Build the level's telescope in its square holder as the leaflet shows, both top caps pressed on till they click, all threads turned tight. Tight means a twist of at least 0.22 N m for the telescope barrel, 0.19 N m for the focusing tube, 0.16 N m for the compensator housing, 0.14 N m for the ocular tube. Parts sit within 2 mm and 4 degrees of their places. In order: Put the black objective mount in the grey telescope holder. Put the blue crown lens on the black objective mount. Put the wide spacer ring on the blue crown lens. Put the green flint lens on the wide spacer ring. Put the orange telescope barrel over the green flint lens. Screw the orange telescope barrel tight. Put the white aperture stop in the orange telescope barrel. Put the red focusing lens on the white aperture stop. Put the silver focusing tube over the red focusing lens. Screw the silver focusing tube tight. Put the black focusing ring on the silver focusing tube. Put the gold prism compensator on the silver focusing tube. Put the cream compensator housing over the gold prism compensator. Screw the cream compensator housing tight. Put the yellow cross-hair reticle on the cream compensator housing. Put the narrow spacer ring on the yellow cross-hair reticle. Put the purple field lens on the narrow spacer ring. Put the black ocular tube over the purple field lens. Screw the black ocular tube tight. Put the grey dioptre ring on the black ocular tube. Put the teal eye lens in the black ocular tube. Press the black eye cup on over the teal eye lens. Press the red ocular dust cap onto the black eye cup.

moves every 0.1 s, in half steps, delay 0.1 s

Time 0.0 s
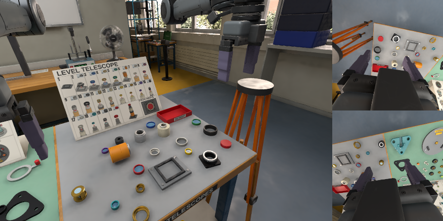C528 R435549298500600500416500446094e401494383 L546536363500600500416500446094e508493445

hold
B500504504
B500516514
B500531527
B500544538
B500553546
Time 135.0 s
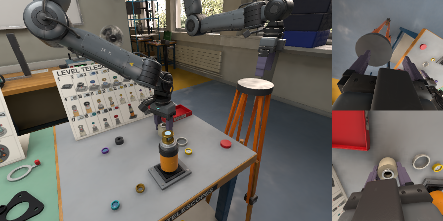C528 R493604397500600500576500435050e426500373 L595552419500600500433500426094e538508488

Re535478456
R498492496e526480464
R499480490500496500500e510484475
R501464478502480500500
R506446462500458500500
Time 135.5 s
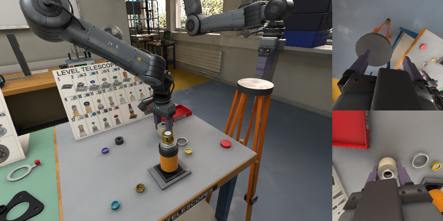C528 R493601396500600500578500437050e430494364 L595552419500600500433500426094e538508488

R507434446500440500500
R508430438500428500500
R506430434500424502500
R506430434500424502500
R506430434500426500500
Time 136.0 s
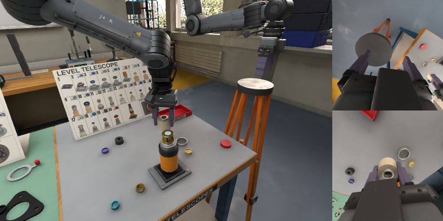C528 R495583380500600500600500494050e431481350 L595552419500600500433500426094e538508488

R508428432500426500500e503440452
R508430432500426500500e505438456
R508430432500426500500e500440464
R506432434500426500500
R506438432500428500500
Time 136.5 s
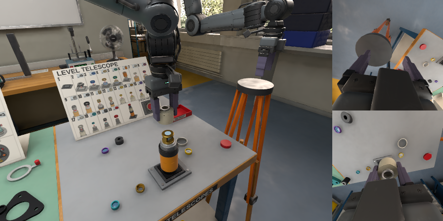C528 R497564362501600500579500561050e431465339 L595552419500600500433500426094e538508488

R506452434500436500500
R506470442500448500500
R505498458500456500500
R504526474500460500500
R503536488500468500500
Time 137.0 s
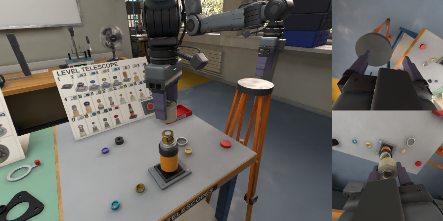C528 R498555347500600501541499591050e431459337 L595552419500600500433500426094e538508488

R502528496498482500500
R500516498498492500500
R498508500
hold
R500498500
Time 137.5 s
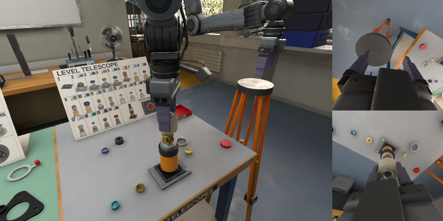C528 R498562346500600500526500597050e432461337 L595552419500600500433500426094e538508488

hold
hold
R500510500
R500522500
R500524502
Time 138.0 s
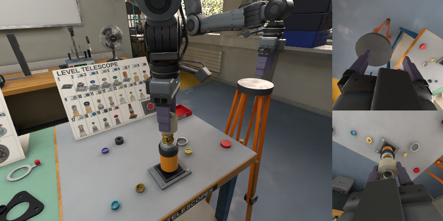C528 R498563346500600500526500597050e433462338 L595552419500600500433500426094e538508488

R500520500
R498520500
R498520500
R500520500
R502518500
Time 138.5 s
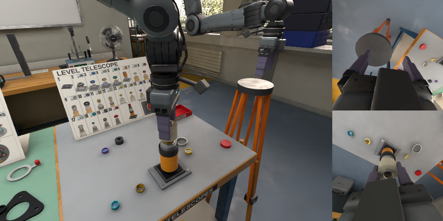C528 R498569346500600500526500597050e434465339 L595552419500600500433500426094e538508488

R502516500
R500514500
hold
R500502500
hold
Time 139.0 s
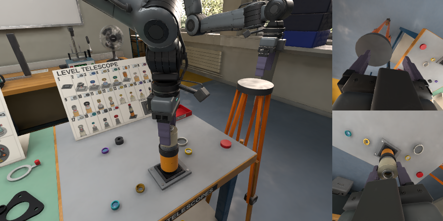C528 R498573346500600500526500597050e434466340 L595552419500600500433500426094e538508488

hold
R500502502500516500490
R500502502500538500500
R500502502500566500500
R500502502502590500500
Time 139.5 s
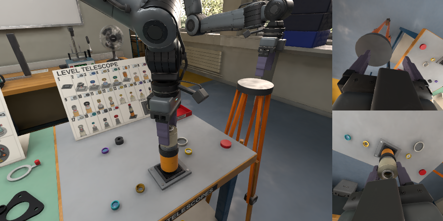C528 R498573346500600500539500592050e434467340 L595552419500600500433500426094e538508488

R500502500502602500500
R500502502500604500500
R500502502500604500500
R500502502502604500500
R500502502502604500500
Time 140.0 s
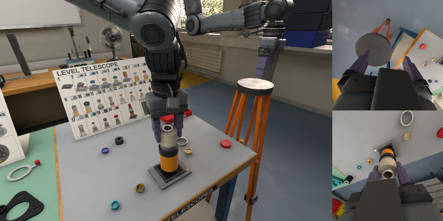C528 R498573346500600500597500525050e431471343 L595552419500600500433500426094e538508488

R500502502502604500500
R500502502502604500500e495512508
R500502502502604500500
R500502502502604500500
R500502502502604500500
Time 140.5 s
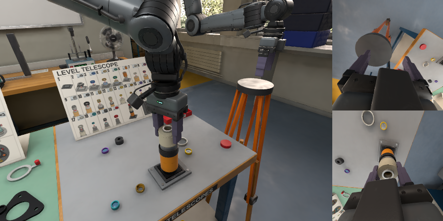C528 R498573346500600500574500432050e430475346 L595552419500600500433500426094e538508488

R500502502502604500500
R500502502502602498500
R500502502502604498500
R502502502502604500500
R502502502502604500500
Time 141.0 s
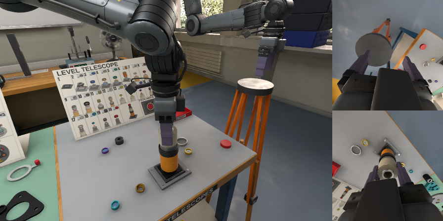C528 R498573346500600500484500401050e428480350 L595552419500600500433500426094e538508488

R500502502502604498500
R500502502502604498500
R502502502502604500500
R502502502500602500500
R500502502500598498500
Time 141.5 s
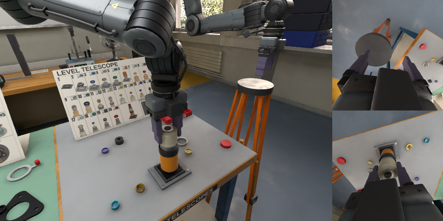C528 R498573346500600500405500468050e428487356 L595552419500600500433500426094e538508488

R500502502502578498500
R500502500502556500500e500506506
R502502502500544500500
R504500502500542498500e502530534
R502502500500538498500e508556569
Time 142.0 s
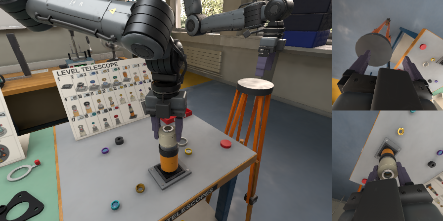C528 R498573346500600500403500525050e427489358 L595552419500600500433500426094e538508488

R500502500500522498500e508542557
hold
hold
hold
R502504502500500500511
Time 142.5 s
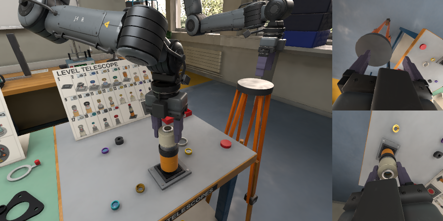C528 R498573346500600500409500542050e429497368 L595552419500600500433500426094e538508488

hold
R500504500500498498500
hold
hold
R502500500
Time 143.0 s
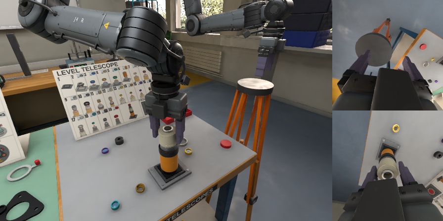C528 R498574346500600501409500542061e429497368 L595552419500600500433500426094e538508488

R500498500500496500500
R500496500500482500500
R500496498500462500500
R502498498500432500500e493470459
R502500500500408500500e492452441
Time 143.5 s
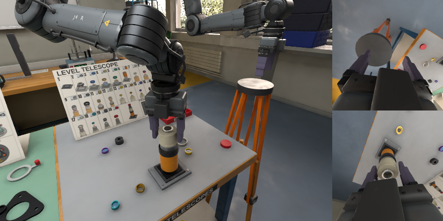C528 R498573346500600501401500513061e428494364 L595552419500600500433500426094e538508488

R500500498500400500500e494448441
R498500500500398500500
R498500500500398498500
R500500502500398498500
R500500500500398500500
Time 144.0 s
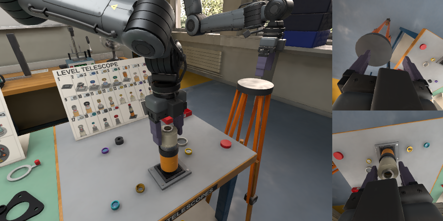C528 R498573346501600500426501433061e427485355 L595552419500600500433500426094e538508488

R500500500500398500500
R502500500500398500500
R500500500500396500500
R500500500500398500500
R500498498500398500500
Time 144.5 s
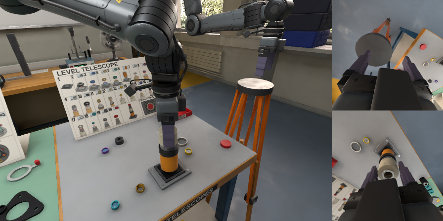C528 R498573346500600501524500403061e429480349 L595552419500600500433500426094e538508488

R500500500500398500500e505478480
R500500500500398498500
R500500500500398498500
R500500500500398500500
R500500500498396500500
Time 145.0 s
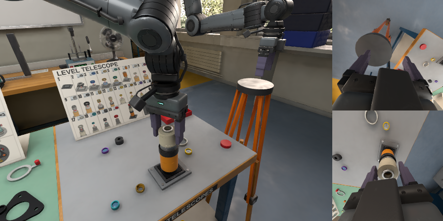C528 R498573346500600501594500465061e430475345 L595552419500600500433500426094e538509488

R500500500498398498500
R500500500500398500500
R500498500500396500500
R502498500500398500500
R498500500500398500500
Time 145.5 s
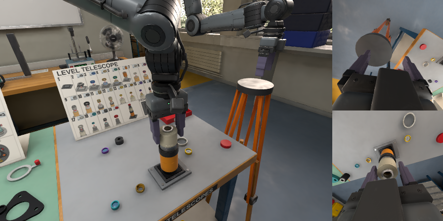C528 R498573346500600500581500558061e432470342 L595552419500600500433500426094e538509488

R500500500500398500500
R500500500500408500500
R500500500500446498500
R500500500500482498500
hold
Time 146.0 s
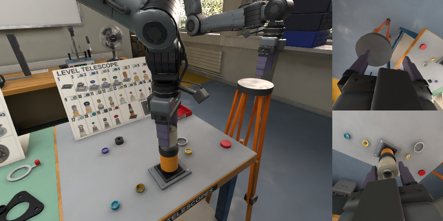C528 R498573346501600500531499595061e433467340 L595552419500600500433500426094e538509488

R500500500500500500480
hold
hold
hold
hold
hold
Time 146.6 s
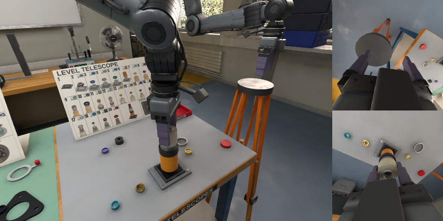C528 R498573346501600500531499595051e433467340 L595552419500600500433500426094e538509488

R500500500500504500500
R500502500500518500500
R500502500500540500500
R500502500500572502500
R500502500500598502500
R500502500500608500500
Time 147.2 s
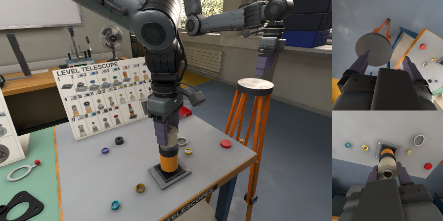C528 R498573346500600500559500581051e433469341 L595552419500600500433500426094e538509488

R500502502502610500500
R500502502502610500500
R500502502502610500500
R500502502502610500500
R502502502502608500500
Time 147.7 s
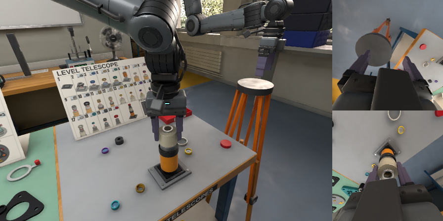C528 R498573346501600500598499481051e430475345 L595552419500600500433500426094e538509488

R502502500502610500500
R502502500502610500500
R500502502502610500500
R500502502502610500500
R502502502502610500500
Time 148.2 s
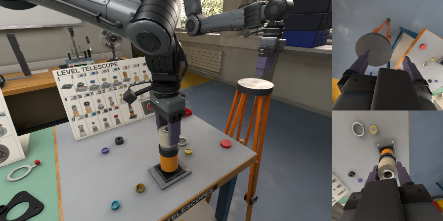C528 R498573346500600500543500410051e429479349 L595552419500600500433500426094e538509488

R502502502502608500500
R502502502502608498500
R502502500502610498500
R502502500502610498500
R502502500500610498500e497508508
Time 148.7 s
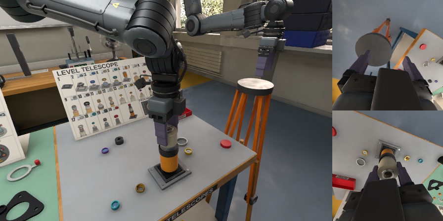C528 R498573346500600500436500423051e428486355 L595552419500600500433500426094e538509488

R502502500500610498500
R502502500502608498500e497510512
R502502500500608498500
R502502500500600498500
R500502500500560498500
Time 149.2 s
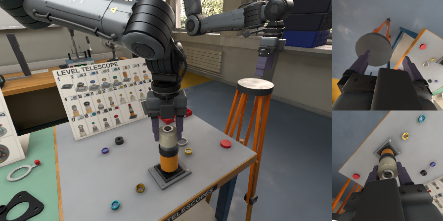C528 R498573346500600500401500516051e427489358 L595552419500600500433500426094e538508488

hold
hold
R502502500500500500510
hold
hold
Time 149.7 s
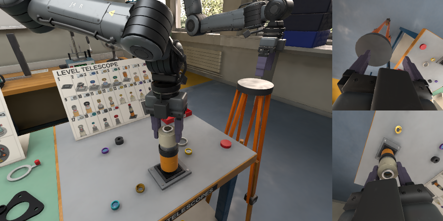C528 R498573346499600500405499533051e428490359 L595552419500600500433500426094e538508488

hold
hold
hold
hold
hold
hold
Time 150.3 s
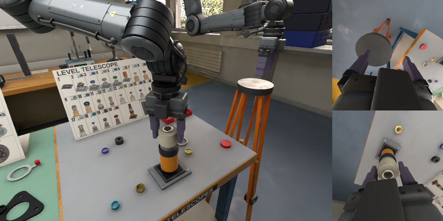C528 R498574346500600500405500533061e428490359 L595552419500600500433500426094e538508488

R500498500500488498500
R500498500500472498500
R498500500500446500500
R502500500500418500500
R502500500500404500500
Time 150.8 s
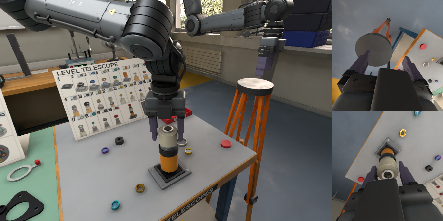C528 R498573346500600501400500493061e427488357 L595552419500600500433500426094e538508488

R500500498500400500500
R500500500500398500500
R500500500500396498500
R498500500500398500500
R500498500500398500500
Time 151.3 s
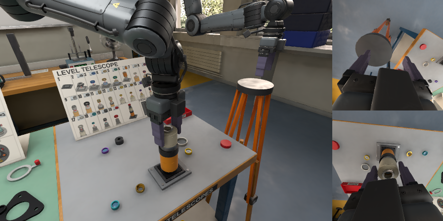C528 R498573346500600501441501419061e428484353 L595552419500600500433500426094e538508488

R500500500500398500500
R500500500500398500500
R500500500500396498500
R500500500500396498500
R498500500498398500500
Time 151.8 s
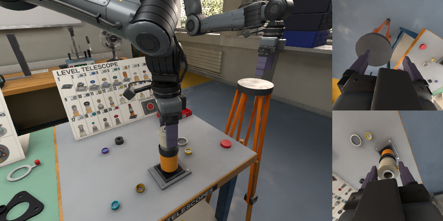C528 R498573346500600501543501410061e429478348 L595552419500600500433500426094e538508488

R502500500500398500500
R502500500500398500500
R500498498500398498500
R498500500500398498500e507478484
R498500500498398500500
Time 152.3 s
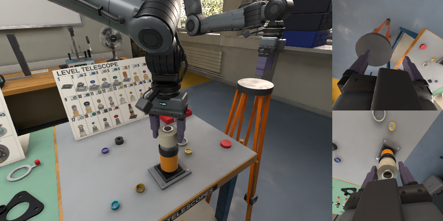C528 R498573346500600501599500485061e431473344 L595552419500600500433500426094e538508488

R502500500498398500500
R500500500500398500500
R500500500500398500500
R500500500500398500500
R500500500500396500500
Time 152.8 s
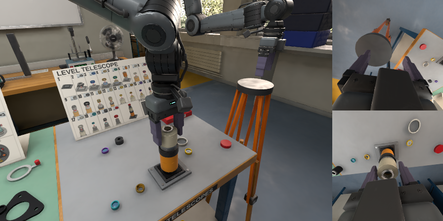C528 R498573346500600500575500566061e433470342 L595552419500600500433500426094e538508488

R500500500500396498500
R500500500500424500500
R500500500500468500500
hold
R498500500500500500480
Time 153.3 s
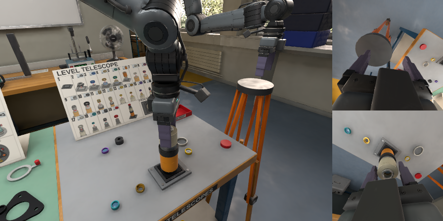C528 R498573346500600500521500598061e434466340 L595552419500600500433500426094e538508488

hold
hold
hold
hold
hold
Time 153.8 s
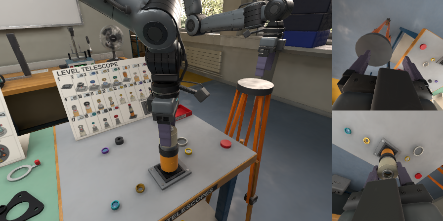C528 R498573346500600500521500598051e434466340 L595552419500600500433500426094e538508488

hold
R500500500500510500500
R500502500500526500500
R500502500500554500500
R500502500500586500500
R500502502502606500500
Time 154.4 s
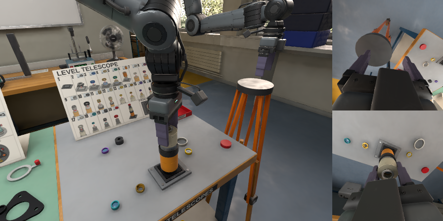C528 R498573346500600500558500582051e433468341 L595552419500600500433500426094e538508488

R500502502502610500500
R500502502502610500500
R500502502502608500500e495512508
R500502502502608500500
R502502502502610500500
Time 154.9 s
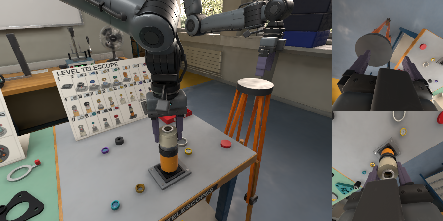C528 R498573346500600500600500492051e431473344 L595552419500600500433500426094e538508488

R502502502502610500500
R502502502502610500500
R502502502502610500500
R502502502502610498500
R502500502502610498500
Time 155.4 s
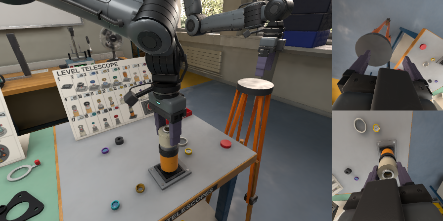C528 R498574346500600500543500410051e429478348 L595552419500600500433500426094e538508488

R502500502502608500500
R502500500502608500500
R502500500500610498500
R502500500500610498500
R502500500502610500500
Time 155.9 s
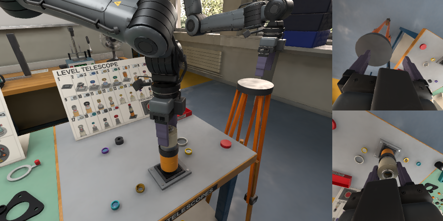C528 R498574346500600500444500417051e428483352 L595552419500600500433500426094e538508488

R502500500502610500500
R502500500500608498500
R500500500500608498500e495514516
R502500500500610500500
R502500500500580500500
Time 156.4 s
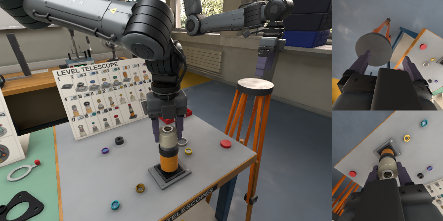C528 R498574346500600500400500506051e428488358 L595552419500600500433500426094e538508488

R500500500500536498500
hold
hold
R502500500500500500510
hold
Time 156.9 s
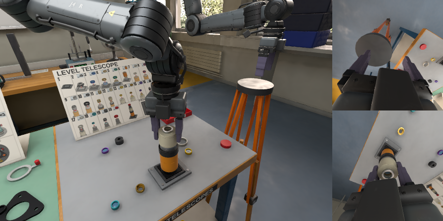C528 R498574346500600500402500522051e428489359 L595552419500600500433500426094e538508488

hold
R500500500
hold
R500500500500490500500
R500500500500474500500
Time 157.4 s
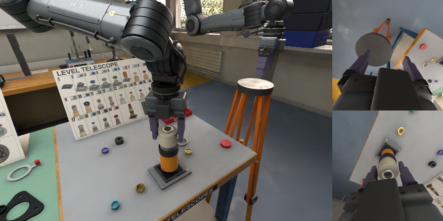C528 R498574346500600500402500519061e427489358 L595552419500600500433500426094e538508488

R500500500500446500500
R500500500500416498500
R500500500500400498500
R500500498500396500500
R500500500500394500500
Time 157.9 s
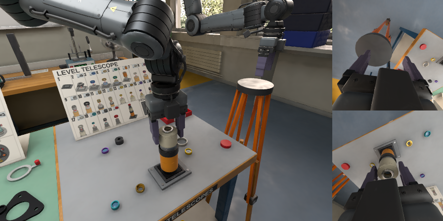C528 R498574346500600501416501445061e427485354 L595552419500600500433500426094e538508488

R500500500500394500500
R500500500500396500500
R500500500500394500500
R500500500500394500500
R500500500500396498500
